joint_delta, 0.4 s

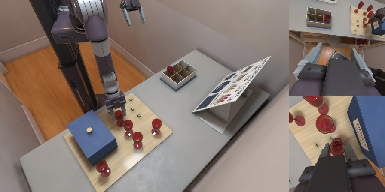R joints 72 24 84 64 2 -11 -2, 167 -519 99, 9 -30 -95, -95 -31 1, 47. L joints -10 12 41 128 -60 -44 7, 317 8 301, 22 -65 -73, -90 -43 11, 94. Torso joints 890. Base. Camera 226 -984 845, 9 61 -79, 99 -13 1

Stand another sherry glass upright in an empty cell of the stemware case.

R501470499523503509496496 L501500500500499500499500 B500500500
